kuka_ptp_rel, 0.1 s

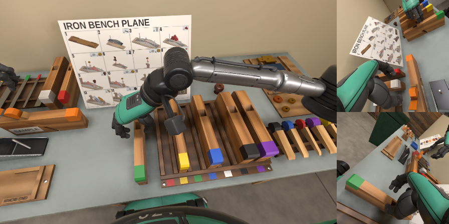R joints 73 38 -77 125 77 -62 -8, 329 44 901, 1 -1 -100, 0 100 -1, 37, tips 14 21 124, 24 73 125, 6 73 125, -10 40 66, -21 40 59. L joints 40 72 -17 88 107 -88 -63, 467 402 969, 1 0 -100, -34 94 0, 51, tips 15 -14 124, 23 -79 125, 6 -80 125, -10 -40 66, -21 -39 59. Torso joints 237. Base. Camera 133 -11 1276, 55 -9 -83, -14 -99 2

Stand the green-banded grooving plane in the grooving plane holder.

R: PTP_REL {A1 -0.97, A2 0.00, A3 -0.77, A4 -0.51, A5 -1.14, A6 0.86, A7 -0.52}
R: GRIP(37.4)
L: GRIP(50.7)
